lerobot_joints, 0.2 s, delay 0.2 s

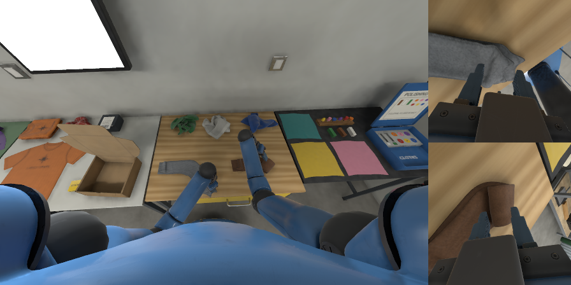R joints -7 16 81 -36 -108 25, 504 -288 877, -14 -58 -80, -38 -72 58, 37. L joints -35 -5 108 0 -103 -16, 343 28 841, 0 0 -100, -78 -63 0, 50. Torso joints 728. Base. Head 0 56. Camera 101 0 1642, 56 0 -83, 0 -100 0
{"right_j1.pos": -7.2, "right_j2.pos": 16.4, "right_j3.pos": 80.6, "right_j4.pos": -35.8, "right_j5.pos": -107.6, "right_j6.pos": 24.6, "right_grip.pos": 40, "left_j1.pos": -35.5, "left_j2.pos": -4.8, "left_j3.pos": 108.0, "left_j4.pos": 0.1, "left_j5.pos": -103.5, "left_j6.pos": -15.7, "left_grip.pos": 53, "t1.pos": 727.9, "forward.pos": 0.0, "left.pos": 0.0, "turn_left.pos": 0.0, "pan.pos": 0.0, "tilt.pos": 56.0}

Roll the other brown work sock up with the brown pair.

{"right_j1.pos": 0.8, "right_j2.pos": 11.7, "right_j3.pos": 93.9, "right_j4.pos": -22.1, "right_j5.pos": -106.6, "right_j6.pos": 20.1, "right_grip.pos": 49, "left_j1.pos": -35.5, "left_j2.pos": -4.8, "left_j3.pos": 108.0, "left_j4.pos": 0.1, "left_j5.pos": -103.5, "left_j6.pos": -15.7, "left_grip.pos": 53, "t1.pos": 727.9, "forward.pos": 0.0, "left.pos": 0.1, "turn_left.pos": 0.0, "pan.pos": 0.1, "tilt.pos": 56.0}
